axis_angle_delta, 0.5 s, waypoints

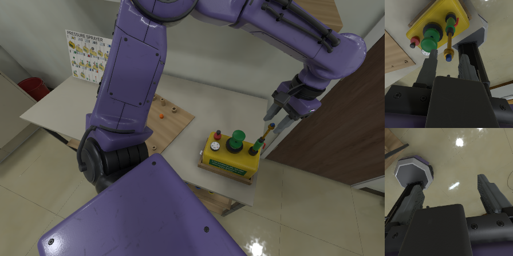R 416 -569 464, 0 0 -100, 0 -100 0, 94. L 469 95 360, -13 5 -99, -36 -93 0, 38. Base. Head 48 56. Camera 98 53 747, 37 42 -83, 74 -67 0

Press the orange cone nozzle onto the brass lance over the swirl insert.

right position: 0.0 0.0 0.1
left position: -0.5 2.0 3.0
base: 0.0 0.0 0.0
